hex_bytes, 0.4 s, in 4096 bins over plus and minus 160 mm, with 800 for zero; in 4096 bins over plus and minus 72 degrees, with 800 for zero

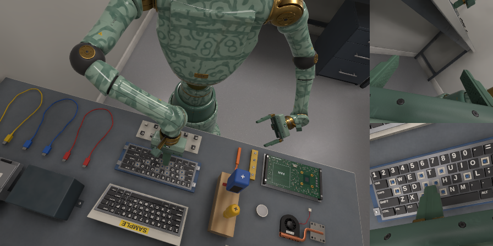R -17 769 269, -9 94 -33, -96 0 27, 0. L 435 911 471, -92 9 -39, -38 -51 77, 110. Base. Camera 1658, 6 87 49, 100 -7 0

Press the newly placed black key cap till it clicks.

7CB80A8A7800800800FF9800800800800800800000800800800
